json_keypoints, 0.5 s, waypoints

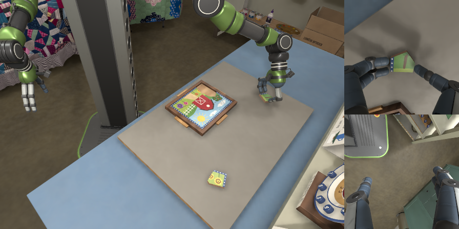R 237 -195 834, 24 4 -97, 96 12 24, 126, tips 0 -75 146, 12 74 147, -12 74 147. L 134 777 829, 0 0 -100, 96 27 0, 47, tips 0 33 130, 12 -31 131, -12 -31 131. Base. Camera 848 351 1496, -65 1 -76, -4 100 5
{"right": {"points": [208.4, -199.4, 950.6, 166.7, -203.8, 816.5, 307.5, -186.6, 851.8], "thumb": [0.0, -74.9, 145.6], "index": [11.5, 73.7, 146.7], "middle": [-11.5, 73.7, 146.7]}, "left": {"points": [134.4, 777.2, 948.7, 166.3, 785.8, 828.6, 101.8, 767.6, 828.8], "thumb": [0.0, 32.6, 129.7], "index": [11.5, -31.5, 130.6], "middle": [-11.5, -31.4, 130.6]}, "base": [0.0, 0.0, 0.000]}

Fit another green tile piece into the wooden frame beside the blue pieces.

{"right": {"index": [11.5, 73.6, 146.8], "middle": [-11.5, 73.6, 146.8]}, "left": {"points": [134.5, 776.9, 945.1, 166.4, 785.7, 825.0, 102.0, 767.6, 825.2], "thumb": [0.0, 33.2, 129.6], "index": [11.5, -30.9, 130.5], "middle": [-11.5, -31.5, 130.5]}, "base": [-0.1, 0.0, 0.000]}
